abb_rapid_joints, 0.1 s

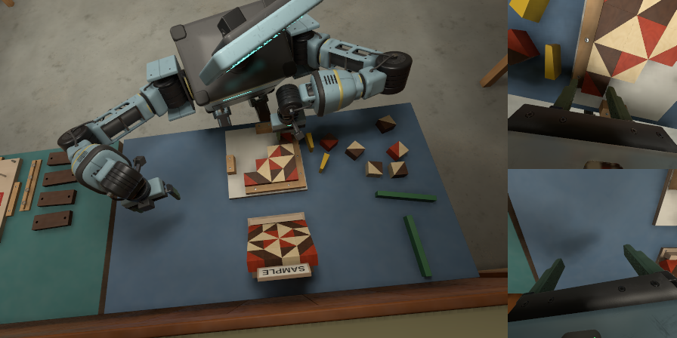R joints 142 67 -83 105 105 -112 41, 457 -382 171, -1 0 -100, 0 100 0, 110. L joints 141 32 -89 133 108 -87 -90, 334 94 80, -1 0 -100, -19 -98 0, 53. Torso joints 312. Base. Camera 784 -107 937, -39 5 -92, 32 94 -9
T_ROB_R: MoveAbsJ [142.4,66.9,-83.2,105.0,104.9,-112.0,41.5], vmax, fine, tool0;
T_ROB_R: g_MoveTo 110.0;
T_ROB_L: MoveAbsJ [140.6,31.7,-89.4,132.9,107.9,-87.1,-90.1], vmax, fine, tool0;
T_ROB_L: g_MoveTo 53.0;
Set_torso [312.1];
Set_base [0.0,0.0,0.0];

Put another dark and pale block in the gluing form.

T_ROB_R: MoveAbsJ [142.4,66.8,-83.2,105.0,104.9,-112.0,41.5], vmax, fine, tool0;
T_ROB_L: MoveAbsJ [143.1,35.8,-90.7,133.8,109.6,-86.8,-81.1], vmax, fine, tool0;
T_ROB_L: g_MoveTo 59.2;
Set_base [-0.1,0.0,0.0];
